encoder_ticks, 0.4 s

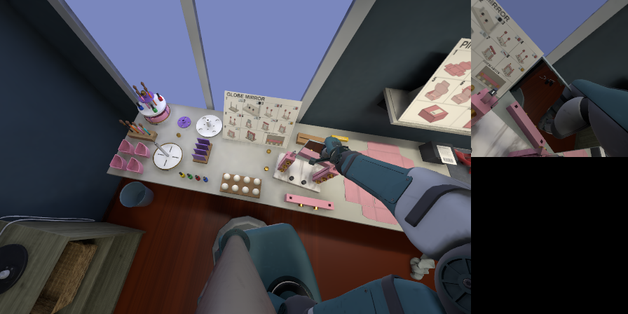R joints -54 22 122 -6 -10, 360 435 305, 13 2 -99, 47 88 8, 0, tips 16 38 124, 24 53 125, 6 53 125. Torso joints 766. Base. Head 80 67. Camera -50 230 913, 7 38 -92, 99 -17 0
1429,2298,3438,1980,1938,0,16,38,124,24,53,125,6,53,125,766,0,0,2048,2959,2810

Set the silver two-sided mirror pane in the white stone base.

1432,2369,3442,1906,1936,0,18,56,117,21,44,122,6,45,121,766,0,0,2048,2959,2810
